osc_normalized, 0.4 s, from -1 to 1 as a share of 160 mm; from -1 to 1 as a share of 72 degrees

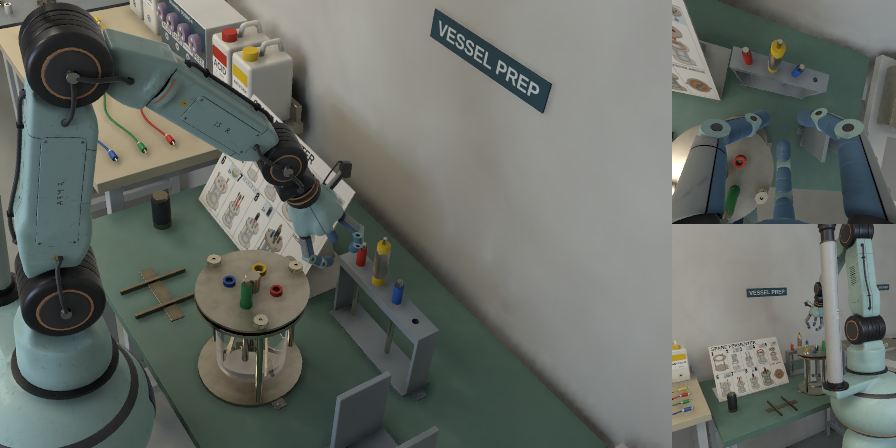R 441 -85 1110, 46 -9 -88, -26 -97 -4, 38, tips 0 -27 147, 23 13 147, -24 13 146. Base. Camera -193 -899 2036, 46 61 -65, 83 -55 8

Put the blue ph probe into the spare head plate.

[0.471, -0.155, -0.102, 0.101, 0.104, -0.198, 0.47, 0.000, 0.000, 0.000, 0.000, 0.000, 0.000, 0.000, 0.000, 0.000, 0.000, 0.000, 0.000]
